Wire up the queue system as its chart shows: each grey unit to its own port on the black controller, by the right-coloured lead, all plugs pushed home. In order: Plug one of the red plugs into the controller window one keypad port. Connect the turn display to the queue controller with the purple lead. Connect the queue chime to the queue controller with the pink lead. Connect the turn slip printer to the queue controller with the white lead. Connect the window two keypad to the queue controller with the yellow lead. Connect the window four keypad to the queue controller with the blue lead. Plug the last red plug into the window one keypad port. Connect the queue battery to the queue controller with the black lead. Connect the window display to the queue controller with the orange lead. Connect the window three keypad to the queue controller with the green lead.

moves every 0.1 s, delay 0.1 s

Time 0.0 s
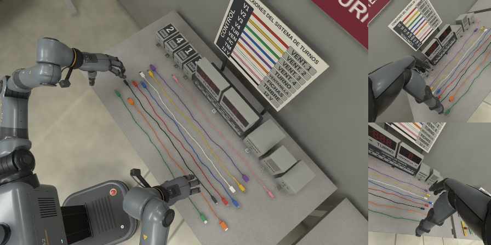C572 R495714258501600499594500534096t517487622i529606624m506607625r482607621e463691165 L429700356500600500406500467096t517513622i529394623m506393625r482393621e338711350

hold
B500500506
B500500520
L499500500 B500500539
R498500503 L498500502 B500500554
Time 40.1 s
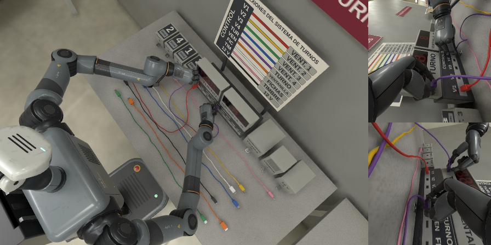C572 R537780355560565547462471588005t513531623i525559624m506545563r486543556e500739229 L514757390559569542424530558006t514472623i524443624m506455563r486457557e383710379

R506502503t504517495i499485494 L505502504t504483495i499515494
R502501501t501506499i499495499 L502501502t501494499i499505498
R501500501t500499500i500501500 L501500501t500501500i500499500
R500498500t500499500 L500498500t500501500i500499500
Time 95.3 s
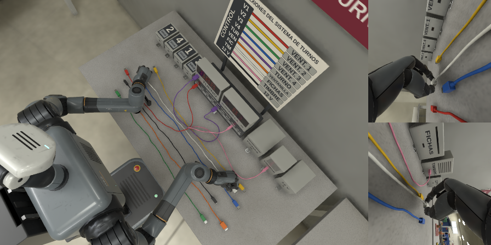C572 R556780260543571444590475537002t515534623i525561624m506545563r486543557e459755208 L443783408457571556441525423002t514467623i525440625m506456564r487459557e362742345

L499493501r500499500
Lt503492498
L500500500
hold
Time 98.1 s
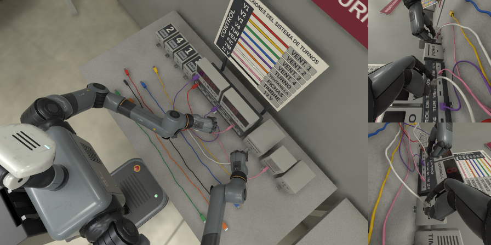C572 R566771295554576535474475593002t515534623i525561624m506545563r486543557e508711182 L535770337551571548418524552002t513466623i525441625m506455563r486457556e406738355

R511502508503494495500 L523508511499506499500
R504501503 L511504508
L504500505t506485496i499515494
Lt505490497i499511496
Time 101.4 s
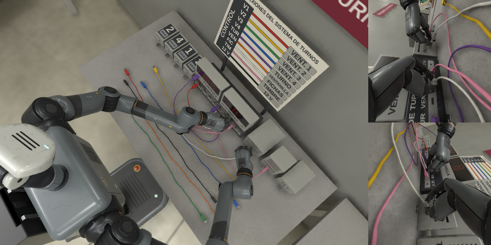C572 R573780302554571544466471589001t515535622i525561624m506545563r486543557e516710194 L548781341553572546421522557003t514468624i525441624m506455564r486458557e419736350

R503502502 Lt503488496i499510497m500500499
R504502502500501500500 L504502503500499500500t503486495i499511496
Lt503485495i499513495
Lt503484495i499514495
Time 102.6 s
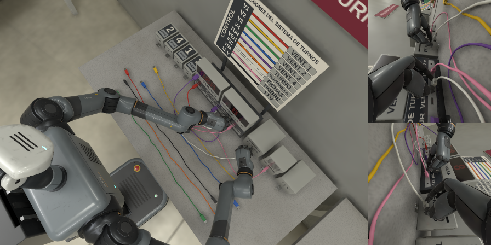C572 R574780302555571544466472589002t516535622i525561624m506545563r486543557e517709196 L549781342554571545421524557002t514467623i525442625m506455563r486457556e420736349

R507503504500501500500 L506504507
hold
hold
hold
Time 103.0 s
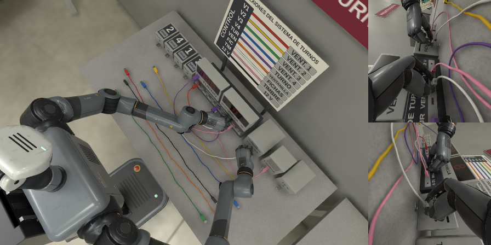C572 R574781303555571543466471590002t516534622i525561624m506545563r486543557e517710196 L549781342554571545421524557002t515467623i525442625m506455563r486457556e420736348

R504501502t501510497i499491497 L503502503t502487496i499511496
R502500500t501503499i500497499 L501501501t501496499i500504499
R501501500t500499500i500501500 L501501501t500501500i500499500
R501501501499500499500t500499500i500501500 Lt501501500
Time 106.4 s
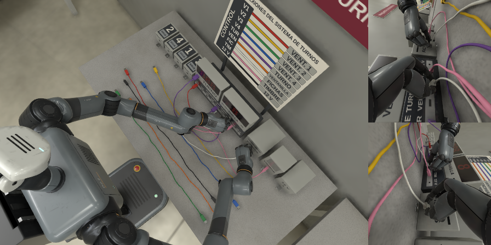C572 R575781304558571541465476591001t513532623i524557624m506544565r487542557e516712198 L550783341554571546421523557003t515470624i524446623m506456566r487460558e421737346

R512502507500499500500i498475487m500501499r500501500 L510502512500501499500
L510502512
Lm500499499r500499499
R510504504
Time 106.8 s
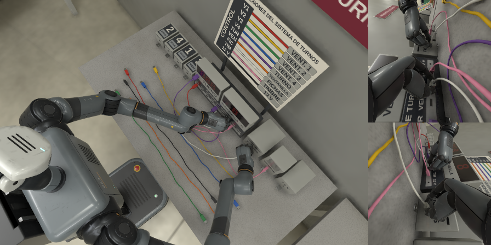C572 R575781304557571541465476590002t513532623i524556623m506545564r486543557e517710199 L550783342555571545422524558003t514470623i524446623m506456564r487459558e421737347

L509504509
hold
Rt506523492i499482492 L508503509t505475492i499517492r500499500
R506503503t502508498i500494498 L505502506t502491498i500506498r500499500
R502501501t500499500i500501500 L503501502t500501500i500499500r500501500
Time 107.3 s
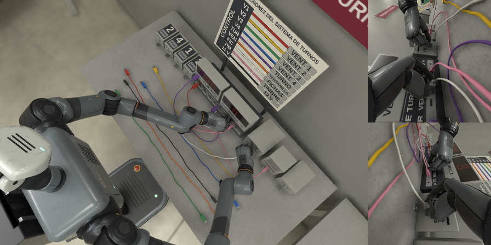C572 R575781304557571542464476590002t512532623i524556623m506545564r486543557e517710199 L550783342555571545422524558003t514470623i524446623m506455563r487458557e421737347

R501500501t500499500i500501500 L501501501t500501500i500499500r500501500
R500499500t500499500i500502500 L500499500t500501500i500498500
R498494499t500499500i500502500 L498494499t500502500i500498500
R497488497t501495500i500506500m500500502r500499501 L497487497t501505499i501494500m500501502r500500502
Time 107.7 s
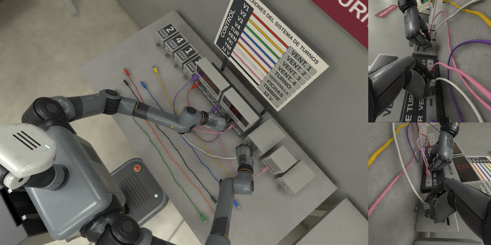C572 R575781305557571541464476590006t512529623i525558624m506545564r486543557e516711197 L550783342554571545422524557007t513473624i524443624m506455563r487458557e420737347

R496484496t503491500i501511501m500499506r500499505 L493481495t502507500i501487501m500501505r500501505
R495485495500501500500t504493500m500498507r500499505 L486479493t502504500m500500506r500501505e490492518
R490487491500504500500m500499507r500499505 L471480489500498500500t502502500m500500506r500501506
R485489486500507500500t502500500m500500505r500499505 L457483486500494500500m500500506r500501505
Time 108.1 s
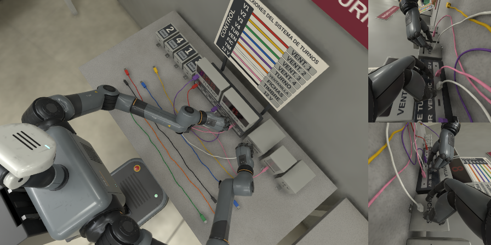C572 R574775303557571541465476591017t514522623i525568624m506544569r487542561e515709193 L547775340555570545422524558018t515479623i525432624m506456568r487459561e417735353

R479492478500512500500i500501500m500501504r500499505 L447483490499490500500t501500500m500501505r500500504
R479494472500517500500 L444481499499487500500
R486498471500519500500i500501500 L445480509500485500500m500500502r500500501
R493500477500520500500 L447479515500483500500r500500501
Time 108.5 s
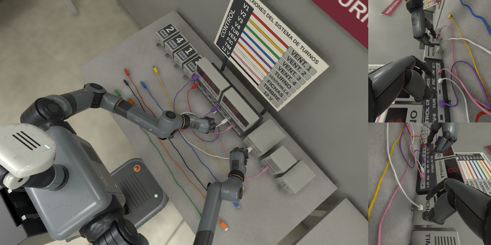C572 R565770292564571529484476596018t516522623i526570625m506544574r487540566e493728181 L523767337547571553414524545019t516479623i526430625m506457574r487460566e395740355

R497501484500520500500 L449480518500482500500e462504498
R498501488499520500500 L449480519500482500500e464502497
R498501489499520499500 L449481521500482500500e465500496
R498501489500520499500 L450483525500481500500e466498495
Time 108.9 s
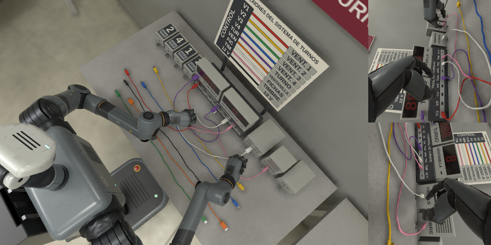C572 R565770284569571511509476597019t516522623i526571625m506544574r487540567e478741185 L503759343535571561406524525019t516479623i526430625m506456575r487460567e382741355

R498501489500520500500 L454488533501481500500e468496496
R499501490499519500500 L458493540501481501500e469493498
R501500490499519500500 L463498546500482501500e472491499
R501500490500520499500 L468503550500482501500e476491499
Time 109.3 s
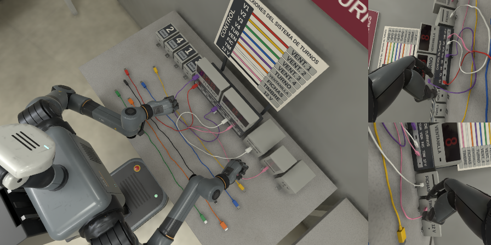C572 R565770276569571487540476588019t516522623i526571625m506544574r487540567e461752200 L480753359515571569403524497019t516479623i526430625m506456575r487460567e364738354

R501500491500520499500e486508526 L474509552500482500500e483493499
R501501491499519500500e500504515 L479514554501482500500e491496500
R502501492499519500500e506502511 L485519555501482500500
R503501492500519500500e509501511 L490522555501482501500
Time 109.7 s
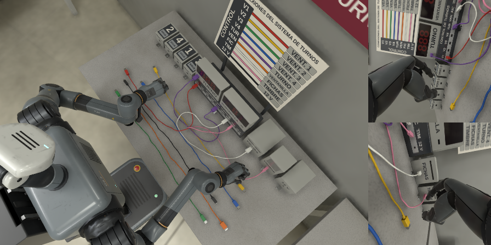C572 R565770271564571470562476575019t516522623i526571625m506544574r487540567e458754206 L469756379499571570406524475019t516479623i526430625m506456575r487460567e359735354

R503501493500519499500e511500511 L492523555500483501500
R502503492499519500500e514500510 L492524554500483500500
R501508490499517500500e514499507 L493528550500484499500
R502513488499515500500e508500506 L494532541500486500500
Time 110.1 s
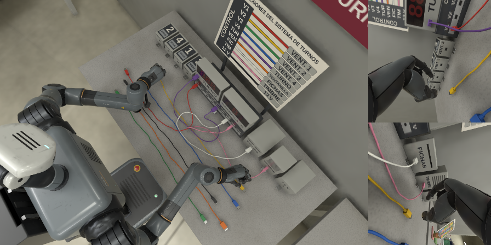C572 R566771266553571453581476554019t516522623i526571625m506544574r487540567e463754211 L464766402481571568416524451019t516479623i526430625m506456575r487460567e363737354

R502515492499511500500 L497530524501490500500
R501513498500508500500 L500525508501495500500
R500508500 L501516500
R500504500500502500500 L500507499
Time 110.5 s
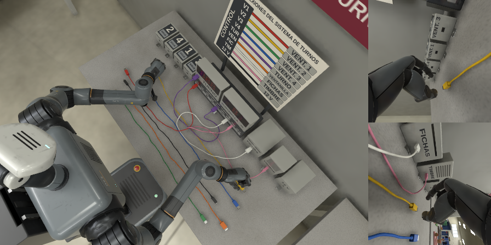C572 R567777263543571444589476539019t516522623i526571625m506544574r487540567e465755214 L462778414470570564425524439019t516479623i526430625m506456575r487460567e370740353

hold
L500501500
R500500500
hold
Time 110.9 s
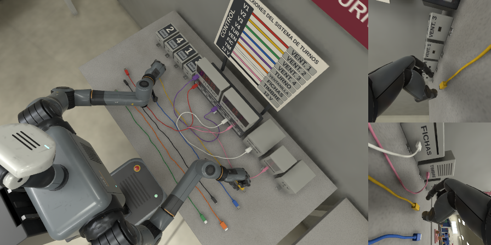C572 R567778263542571443590476537019t516522623i526571625m506544574r487540567e465755215 L462780414470570564425524439019t516479623i526430625m506456575r487460567e370740353

hold
R499506500500498500500t501505500i500496500 L499506502499499500500t501495500i500504500
R499512500500497500500 L497512505
R499515499500497500500t500505500 L497516505
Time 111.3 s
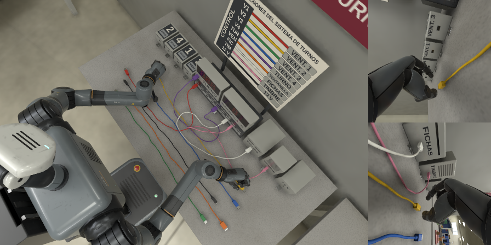C572 R566780263543571444589476539016t517524623i526569625m506544574r487540567e465755215 L461782415470571564425524438016t517476623i525431625m506456575r487460567e370740353

R499516499t500502500i500498500 L498517503t500497500i500502500
R499514500t500510498i499490498m500500498r500500498 L499515502t500490497i499510497m500500498r500500498
R500510500t500501500i500499500m500500501r500499500 L500511501t500499500i500501500m500500499r500501500
R500505500t501509498i500492498m500500499r500500498 L500506500t501492498i499508498m500500498r500500498
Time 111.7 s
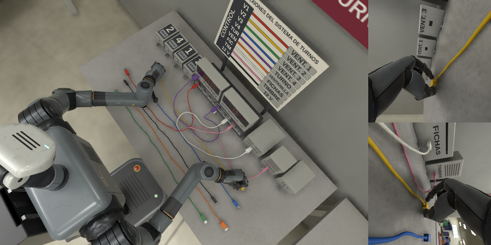C572 R566786263545570445588476540006t517531623i525562624m506544574r487540566e464755213 L460788416470571564425524438006t516469622i525438623m506456574r487460566e371741352

R500503500t501495501i501504501m500500501r500500501 L500504500t503493498i500507498m500500497r500500497
Rt501494502 Lt503494499
Rt501492502 Lt503496500i500504499m500500497r500500497
Rt502491502 Lt503498500i500502500m500500497r500500497
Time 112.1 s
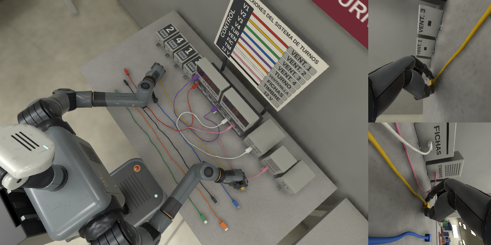C572 R566786263545570445588475541006t516532623i525564624m506544574r487540566e464755213 L460789416470571564425524438001t515466622i525441623m506456571r487460563e371741352

Rt502499501i500498500 Lt503496499i500503499m500500497
Rt501502501i499496500 Lt504489497i499511496m500500497r500500497
Rt501503501 L500502501t504482494i498518493m500500497r500499498
Rt501504500i499496500 Lm500500497r500499498
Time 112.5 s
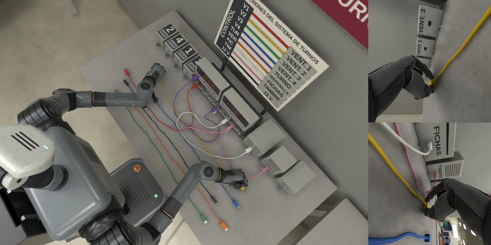C572 R566786263545570445588476541004t515532623i525562625m506544574r487540566e464755213 L460789416470571564425524438001t515465622i525441623m506456567r487460560e371742352

Rt502505500i500496500 Lt504482494i498519492m500500497r500499498
Rt502502500i500499500 Lt505481493i498519491m500499498r500499498
Rt503511497i499490497m500500499r500500499
Rt504519493i499482492m500500497r500500497 Li499520491m500499499r500499499
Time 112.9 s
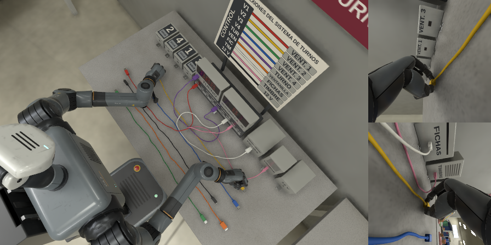C572 R566786263545570445588476540001t515535624i525561625m506544574r487540566e464755213 L461789416470571564425524438000t514465622i525441623m506455564r487458557e371742352

Rt504524490i498477489
Rt504522491m500500497r500500497
Rt505522491i498476489m500500497r500500497
Rt507521492m500500497
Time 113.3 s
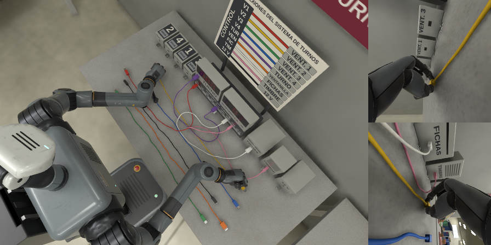C572 R566786263545570445588475540000t513538622i525560624m506544571r487540563e464755213 L461789416470571564425524438000t514465622i525442623m506455563r486457557e371742352

R500501499m500500497r500500497
R500498499t508521492m500500497r500500497 L499499500
R500494499 L499495500
R500489500t508515495i499483493m500500497r500501497 L499489501t506484495i499516494
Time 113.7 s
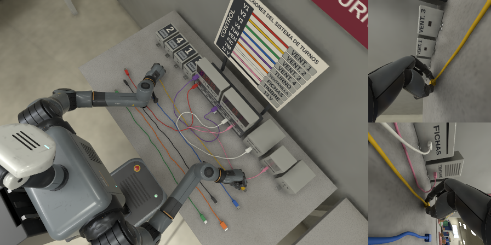C572 R566786263545571445588476540000t512538622i525559624m506544567r487540559e464755213 L461788416470571564425524438000t514465622i525442623m506455563r486457557e371741352

R500486500t507509498i499489496m500500497 L499485501t505491498i499509497
R500486500 L500485500t505494499i499507498e497495505
R500487500m500501498r500501499 L500487500
R500493500 L500493500t503492498
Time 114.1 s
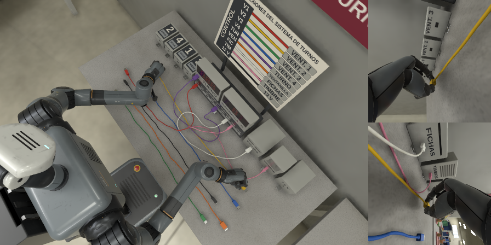C572 R566780263545571445588476540000t515535624i525560624m506544564r487541557e464755213 L461782416470571564425524438002t516466623i525441624m506455563r486457557e370740353

L500498500t502491498i499509497
hold
hold
R497489505500498500500 L498493502500503500500
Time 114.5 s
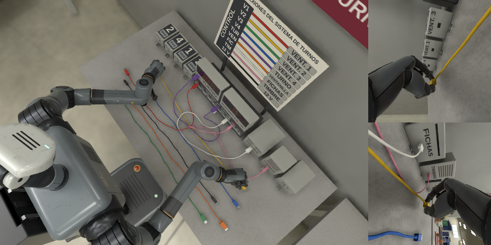C572 R566779263544571445588476540001t516535624i525560624m506545563r487542557e464755213 L461781416470571564425524438002t516466623i525441624m506455563r486457557e370740353

R492479512500495500500 L495486506499507500500
R482478526500490500500 L490480512498510499500
R474483539500484500500 L488477517498513499500
R470489548500480500500e497500498 L489483517498517500500t502490497i499511497
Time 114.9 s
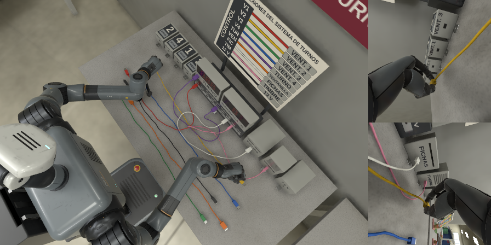C572 R561772271550571450583476550001t516535624i525560624m506545563r487542557e463755214 L458775420478572565419523447002t516466623i525441624m506455563r486457557e364736356

R469496551500479500500t502513496r500501500e499500498 L492491515498519501500t502487496i499513495
R469500552500479500500e500500501 L493496514498520501500t503485495i499515494
R469501552501478500500t503516495i499486495e502500503 L494498515498520500500t503482494i499517493
R469500552501478500500t504518494i498484494 L493499516498520500500t504480493i498519492
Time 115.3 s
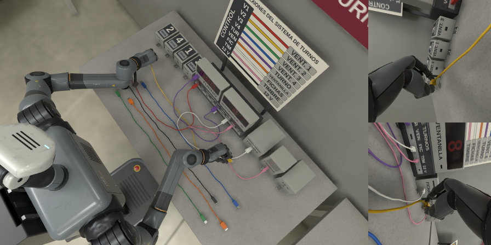C572 R548770294563570468564476573001t515535624i525560624m506545563r486543556e462755214 L455770426496574567407521471001t515466623i525442624m506455563r486457557e352723361

R469499552500478500500t505520492i499481492 L492500517498521501500t505478491i498521490
R469500552500478500500t505521492i498479491 L492501519499521501500
R470500552501478500500t506523490i498477489 L492502520498521501500
R470500552501478501500e519497512 L493501519498520501500t507480492
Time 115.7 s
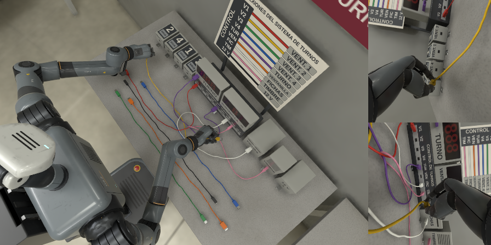C572 R534770318571570490536476590000t513537623i525560625m506545563r486543557e464755218 L453770434516575564402520501000t513464622i525442624m506455563r486457557e348712365

R471500551500478501500t508522491e525495514 L493501518498520501500
R471501551500478500500i498477489e529493516 L494501517498521501500
R471500552501478501500e527491520 L495501517498521501500
R471500552500478501500e523490525 L496501516498520501500
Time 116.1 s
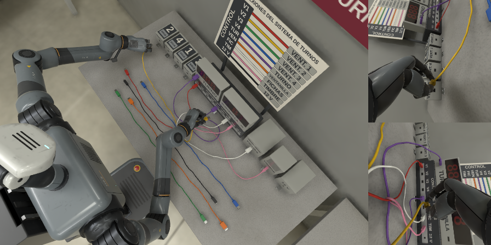C572 R521770341570570513505476597000t512538622i525559624m506545563r486543557e474753224 L451770442533577555407519531000t512464622i525442624m506455563r486457557e351702372

R473500552500478501500e521489528 L498501516498519500500
R478501551501478501500e525485530 L504504519501517497500
R486502548501480501500e534477530 L510505521504514495500
R502504536500486501500t510522491e531477525 L512505516505509495500
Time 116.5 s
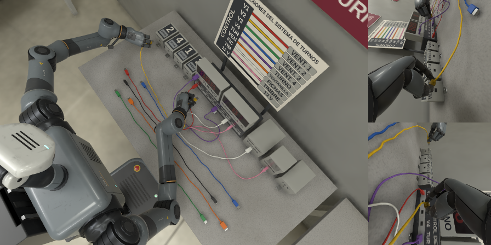C572 R509771365562570535474476594000t512538622i525559624m506545563r486543557e484748236 L452771449549575544419521554000t513464622i525442624m506455563r486457557e364704377

R515504522500493501500e519484517 L510503510504506496500t508486496i499515494
R513502510501497501500e509492509 L505502503502503498500t507493498i499509496r500499499
R505500503e504496503 L502499501
Rt509519493i498480491
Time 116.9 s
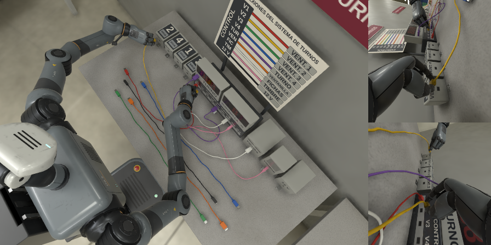C572 R513772374558571541465476591000t513537623i525559624m506545563r486543557e492741245 L456772453556571543424522562001t515465623i525441624m506455563r486457556e375710378

R501499500t509512496i499486495 L500500500500500500500i499510497
Rt508509497i499489496
hold
Rt504511497
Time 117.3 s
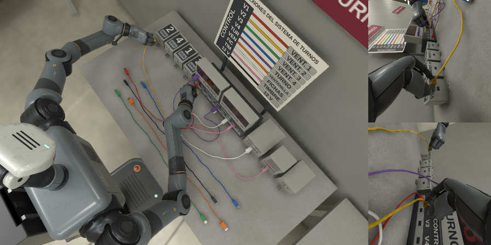C572 R513772374558571541465476590001t517535623i525560625m506545563r486543557e493740245 L456772453556571543424522562002t517466623i525441625m506455563r486457556e376711378

Rt502512497 Lt501491498
hold
hold
hold
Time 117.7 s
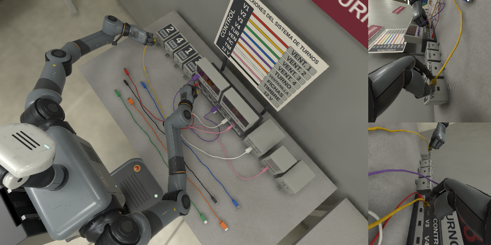C572 R513772374558571541465476590001t517535624i525560625m506545563r486543557e493740245 L456772453556571543424522562002t516466623i525441625m506455563r486457556e376710378

hold
R501505500 L499505501
R502511501 L499510503
R503514501 L500513504
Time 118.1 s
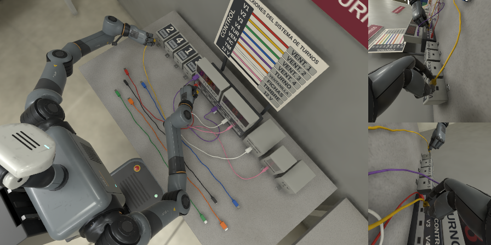C572 R514774374558571541465476590001t516535624i525560625m506545563r486543557e493741245 L455774454556571543424522562002t516466623i525441625m506455563r486457556e377711378

R504513502 L500513503
R504510502 L501509502
R502506502 L503505501
R502503503 L504502501
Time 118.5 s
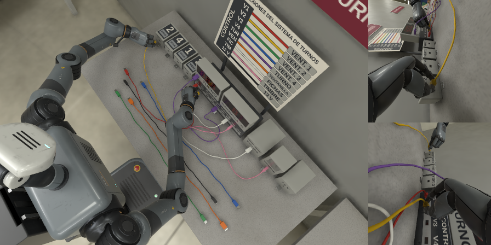C572 R515779375558571541465476590001t516535624i525560625m506545563r486543557e490741246 L456778455556570543424522562002t516466623i525441625m506455563r486457556e383715376

R503501504 L505501501
L503501501
hold
Rt502512496i499489496
